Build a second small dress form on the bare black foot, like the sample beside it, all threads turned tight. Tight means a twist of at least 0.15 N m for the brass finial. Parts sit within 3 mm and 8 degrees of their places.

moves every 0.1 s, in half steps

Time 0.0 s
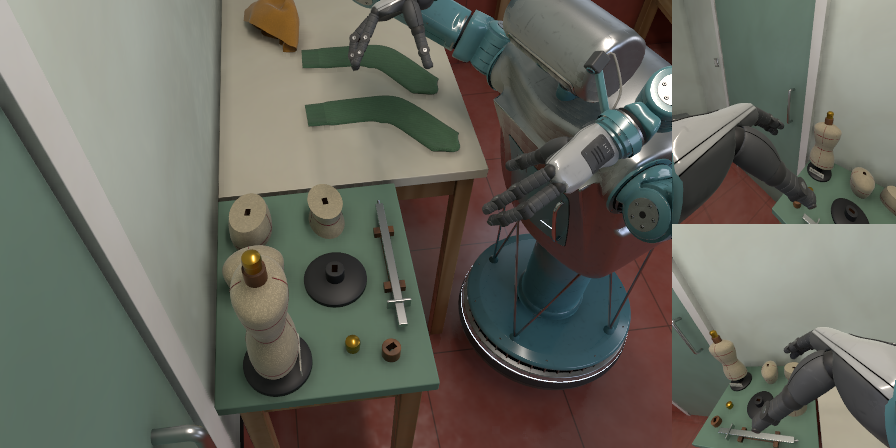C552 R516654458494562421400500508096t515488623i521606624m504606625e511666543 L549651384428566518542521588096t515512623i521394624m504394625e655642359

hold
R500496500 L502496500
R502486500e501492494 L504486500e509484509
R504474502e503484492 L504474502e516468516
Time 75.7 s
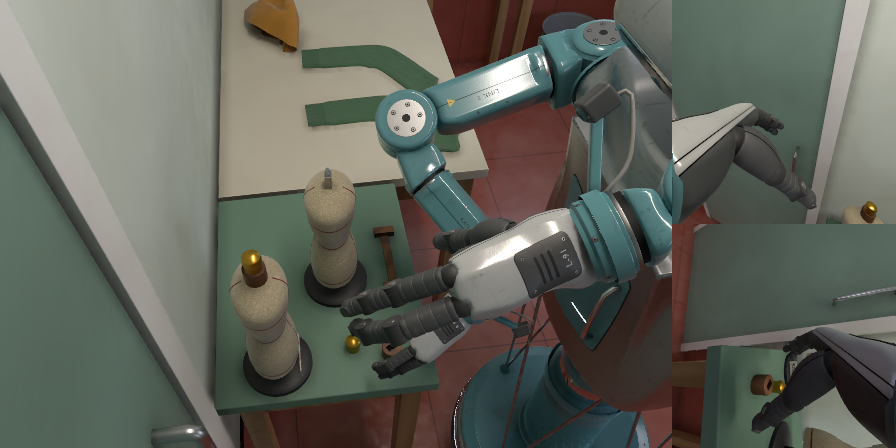C552 R518729366454583531432490427096t515488623i524606624m507606625e520660424 L509603318436567538566521572096t515512623i521394624m504394625e616583276

hold
hold
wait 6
R498506502t500507501i500494501m500498500e501510508
R493514505t500512501i500489501m500492500e502520516
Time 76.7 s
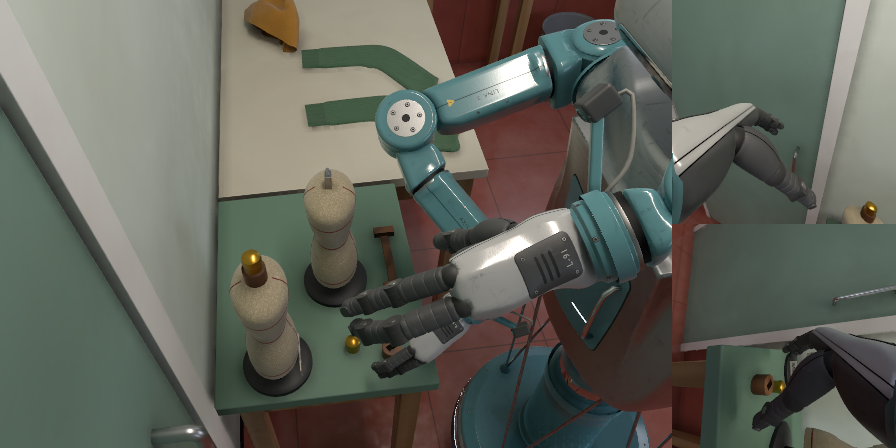C552 R518729366454583531432490428096t515492624i524602625m507605625e520661425 L509603318436567538566521572096t515512623i521394624m504394625e616583276

R489524511t500515501i500486501m500488500e503532525
R487528513t500513500i500488500m500488500e505536531
R487528513498500500500t500513500i500488500m500488500e507534529
R487524511t500506500i500496500m500488500e507526525
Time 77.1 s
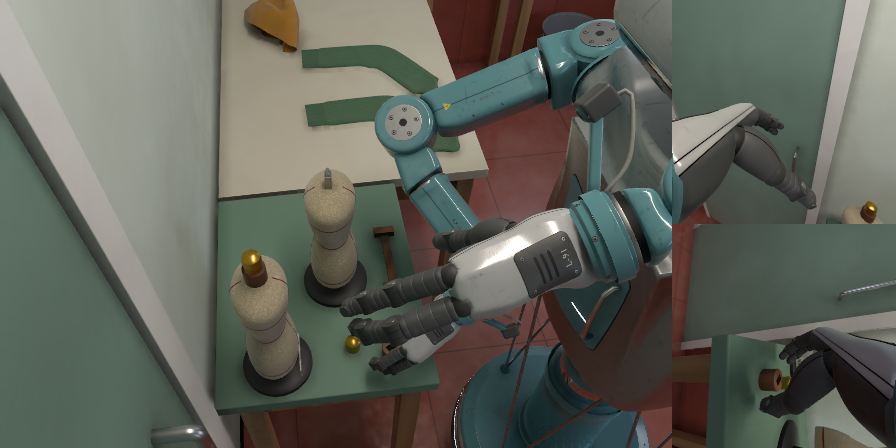C552 R515735368454584531432489428063t515509624i524585625m507589625e521667430 L509603318436567538566521572096t515512623i521394624m504394625e616583276

R491518507t500505500i500495500m500495500e506522519
R496512504i500496500m500495500e505518513
Rt500504500i500498500m500499500e503512508
Rt501512499i500495500m500495499
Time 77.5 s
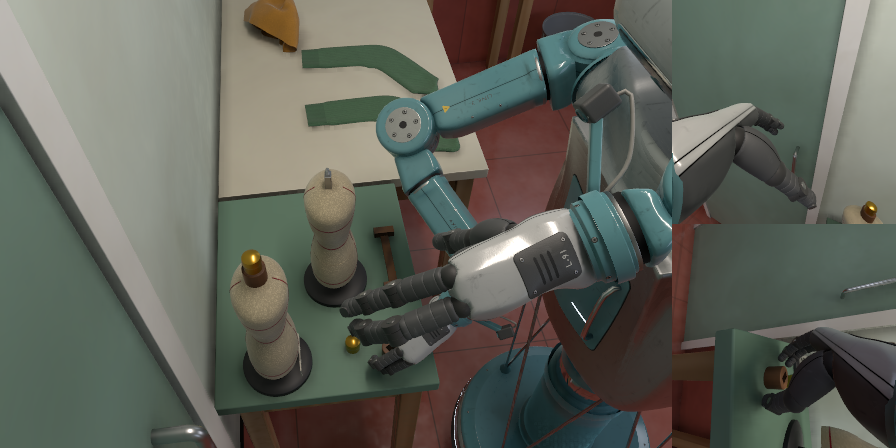C552 R514737369454584531432489428054t515513624i524582625m507583625e522671433 L509603318436567538566521572096t515512623i521394624m504394625e616583276

Rt500501500i500499500m500499500
Rt500497500m500499500
hold
Rt500506500i500494500m500495500
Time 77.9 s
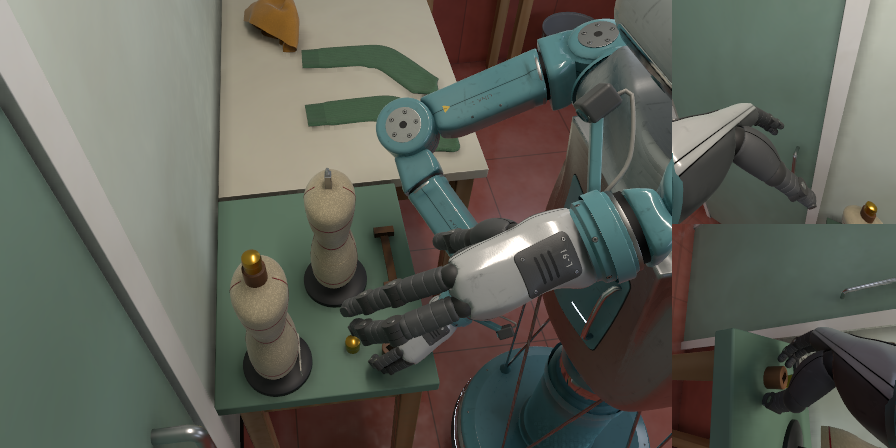C552 R514737369454584531432489428053t515513624i524580625m507581625e522671433 L509603318436567538566521572096t515512623i521394624m504394625e616583276

Rt500512500i500488500m500489500
Ri500488500m500488500
Rt500505500i500494500m500490500
Rt500502500i500496500m500495500
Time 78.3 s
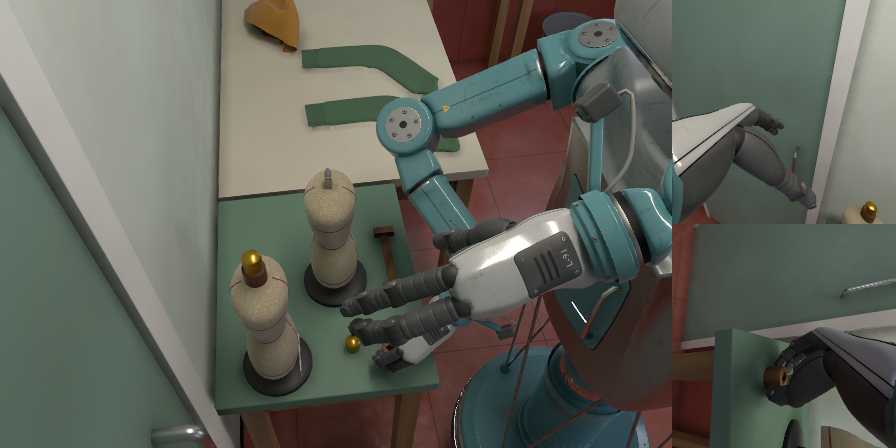C552 R514737369454584531432489428030t515524624i524569626m507569625e522671433 L509603318436567538566521572096t515512623i521394624m504394625e616583276

Rt500503499i500497499m500499499
Rt501515496i499492498m499495498
Rt502525492i498488496m499490496
R500498502t502522494
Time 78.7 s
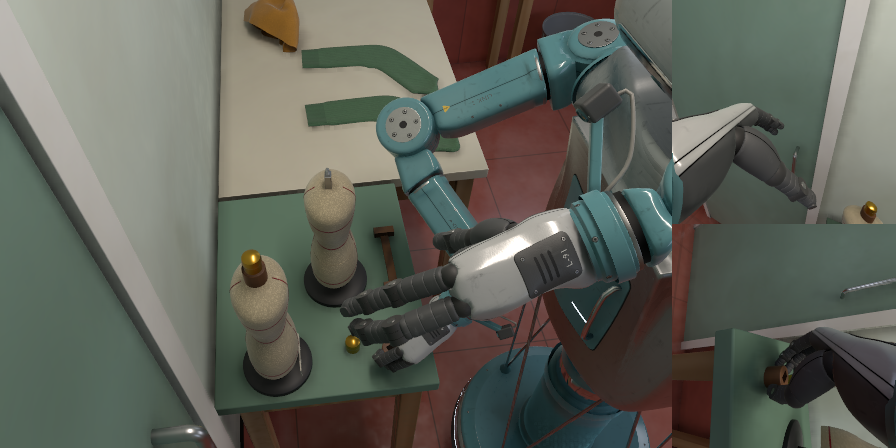C552 R514737369454584531432489428026t515526624i524567625m506568625e522671433 L509603318436567538566521572096t515512623i521394624m504394625e616583276

R500492502t501516496i499490498m500492498
R498480502500498500500
R496466502502496498500t501515496i499491498m500493498
R491448505502494496500t501513497i499492498m500494498
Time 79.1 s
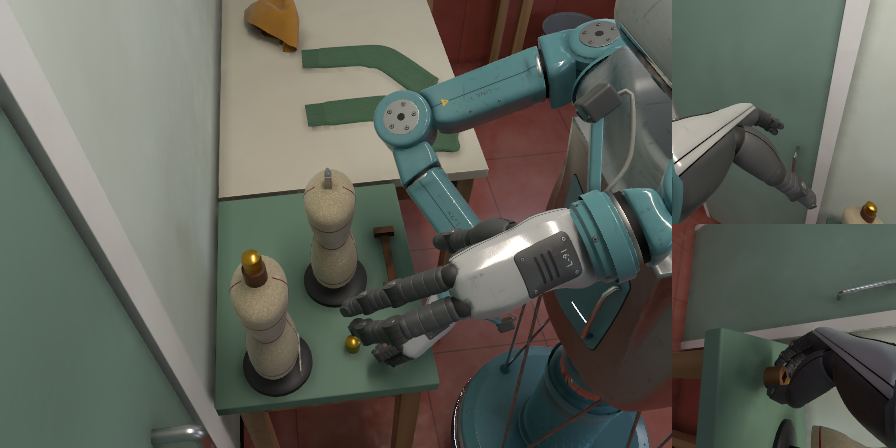C552 R514732370454584530433490426027t515526624i524567625m506568625e521669435 L509603318436567538566521572096t515512623i521394624m504394625e616583276

R487430509505490494500t501511497i499493498e481442526
R482410514507486493500i499494498m500495498e480424538
R478394518507480491500t501510498e484410553
R473386523507476491500t501511498e492404568
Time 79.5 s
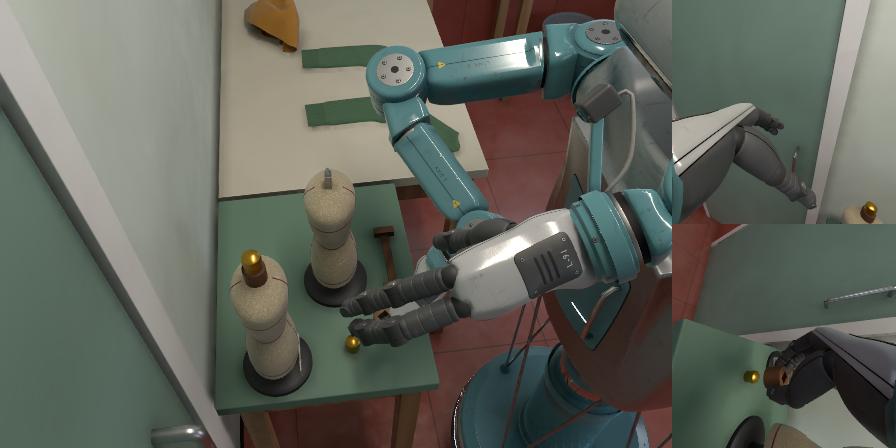C552 R510712373455585528442497418027t515525624i524567625m506568625e518654442 L509603318436567539566521572096t515512623i521394624m504394625e616583276

R471380529505474491500t501515496i499492498m500494498e503400579
R470378535505470493500t502518495i499491498m500493498e516404590
R469380541503468492500t502519495e529416596
R469384547501466494500t502518495e543428601
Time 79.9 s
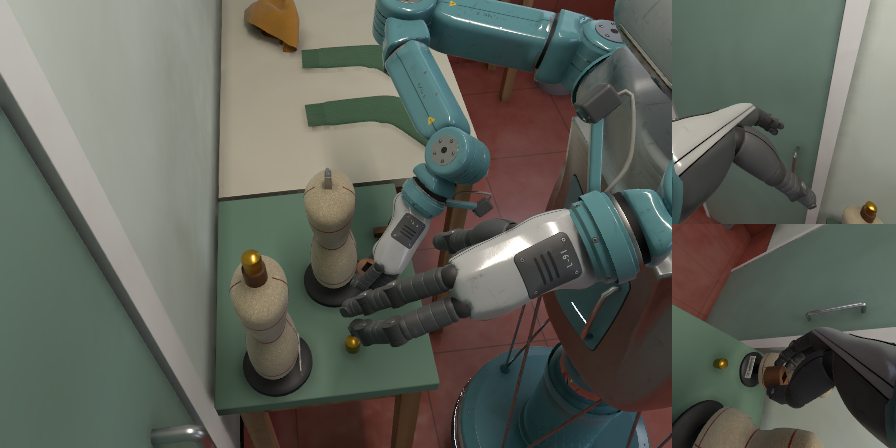C552 R503687380455587521461502408026t515526624i524567625m507568625e521635461 L509603318436567539566521572096t515512623i521394624m504394625e616583276

R468386555498464496500t501517496
R467390563496460500500t501516496
R468400573494458501500
R467414577491458505500t501514497i498492498m499493498
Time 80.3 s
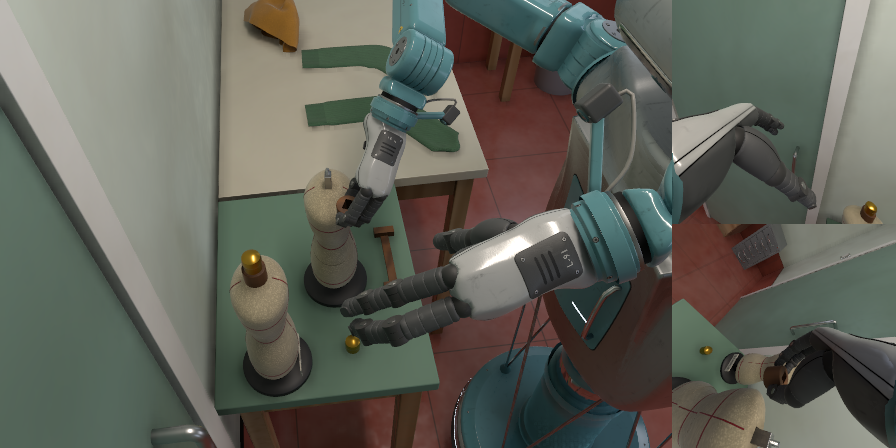C552 R497665393451587504489498401027t515526624i524567625m507568625e533626483 L509603318436567539566521572096t515512623i521394624m504394625e616582276

R467432577489460507500t501513497m500494498
R472454569489464505500m500494498
R477476560491470505500t501513497i499493498m500495498
R483492544493478505500
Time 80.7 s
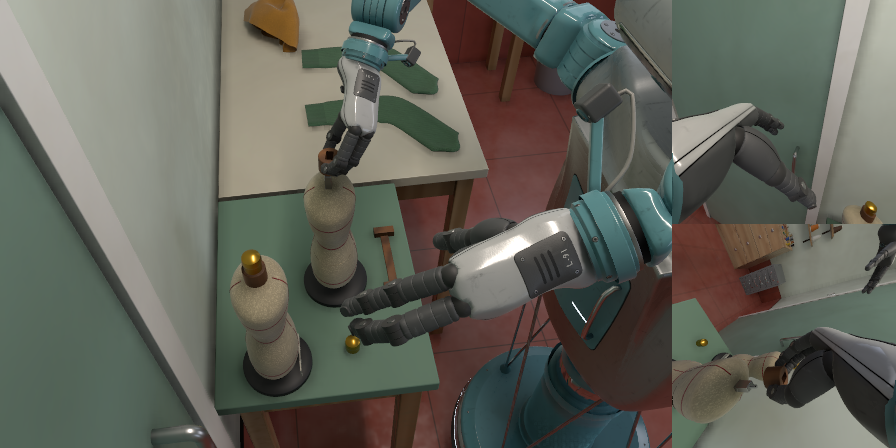C552 R491656406448584485513491401027t515525624i523567625m506568625e544631496 L509603318436567539566521572096t515512623i521394624m504394625e616583276

R489506529498486504500t501512497
R494512515500492502500
R497512506500496500500
R500510500t501514496
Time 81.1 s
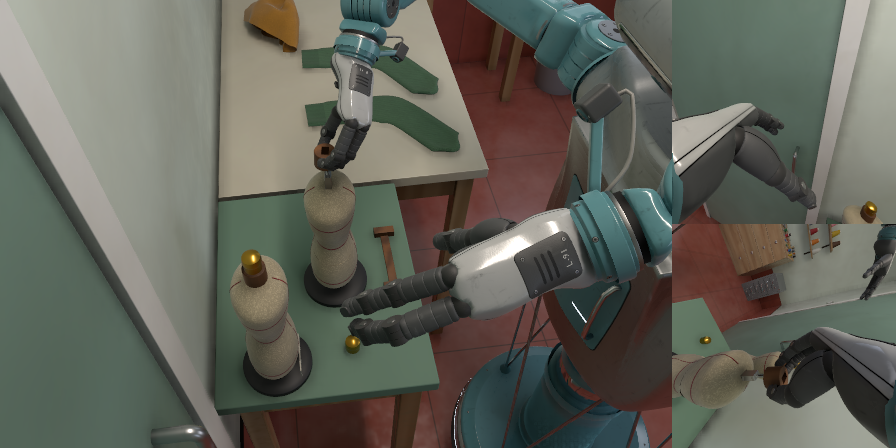C552 R490658409448584481518490402027t515525624i523567625m506568625e546634498 L509603318436567538566521572096t515512623i521394624m504394625e616582276

hold
hold
Rt501515496i499491498m500493498
Rt501516496
hold
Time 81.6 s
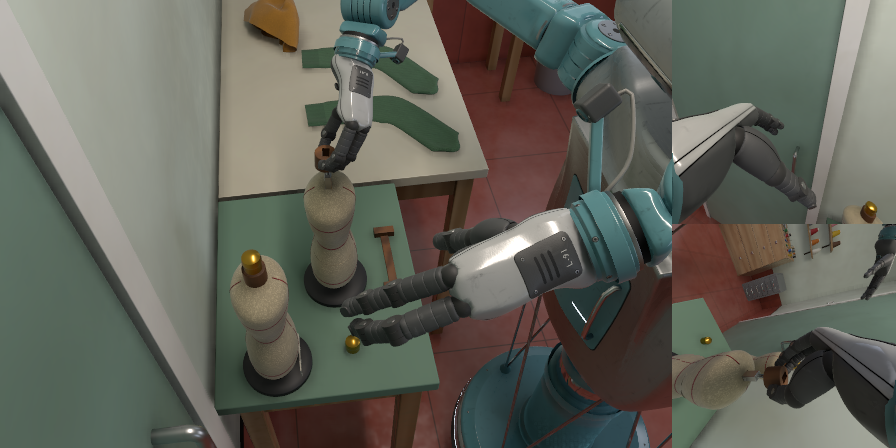C552 R490658409448584482518490402027t515526624i524567625m506568625e546634498 L509603318436567538566521572096t515512623i521394624m504394625e616582276

R500502500
R500504500498500498500
R502508498498500496500
R502510498499500494500t501514497
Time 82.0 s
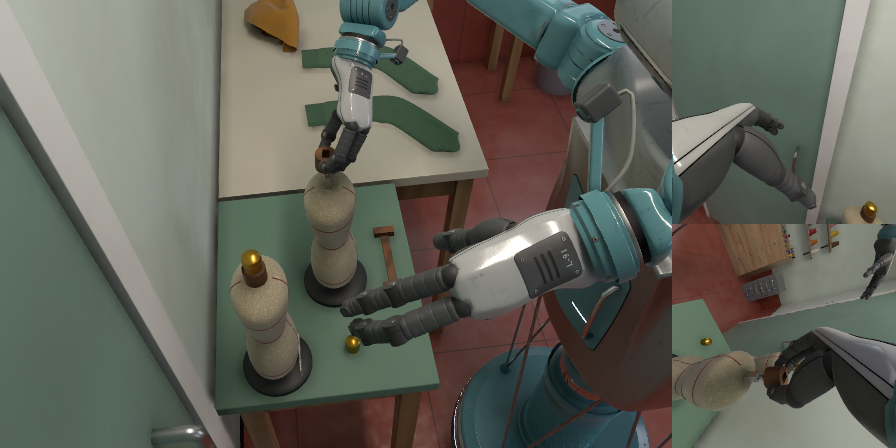C552 R490659409449584481518489402027t515526624i524567625m507568625e546635498 L509603318436567538566521572096t515512623i521394624m504394625e616582276

R502510498
R500510500
R500512500t501514497i499493498m500494498
R500512500t501513497m500495498
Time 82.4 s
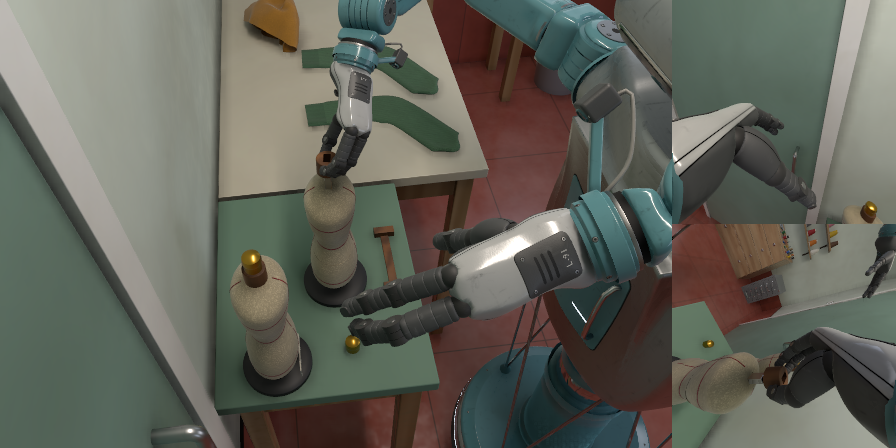C552 R490661408451585481518488402027t515525624i524566625m507567625e546636498 L509603318436567538566521572096t515512623i521394624m504394625e616582276

R500512500t501512497i499494498
R500510500
R500510500e504494502
R500512500t502513497e504494502
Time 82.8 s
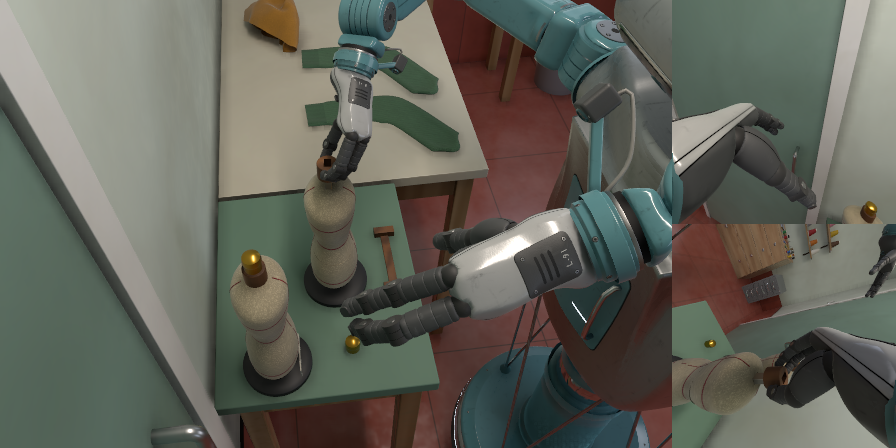C552 R490664408451585481518488402027t515525624i524567625m507567625e546636499 L509603318436567538566521572096t515512623i521394624m504394625e616582276

R500510500t502515496i499493498e502504502
R500512500i499492498m500494498e500504500
R500512500t501515496e500504500
R500510500
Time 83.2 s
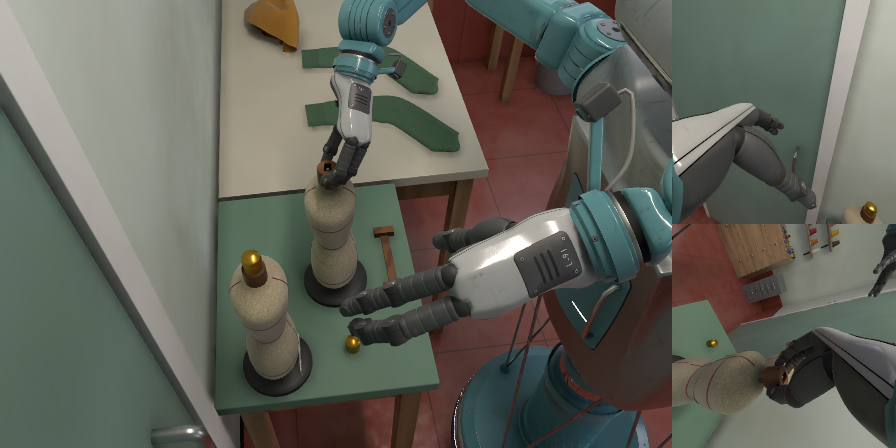C552 R490666408451585481518488402027t515525624i524567625m507568625e547636499 L509603318436567538566521572096t515512623i521394624m504394625e616582276

R500512500
R500510500
R500510500
R500510500
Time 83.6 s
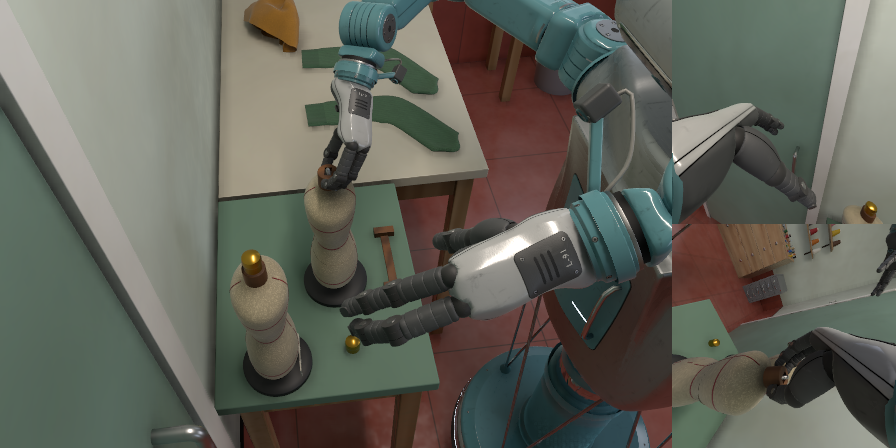C552 R490668408451585481518488402027t515525624i524567625m507568625e547637499 L509603318436567538566521572096t515512623i521394624m504394625e616582276

R500508500
R500506500
hold
hold
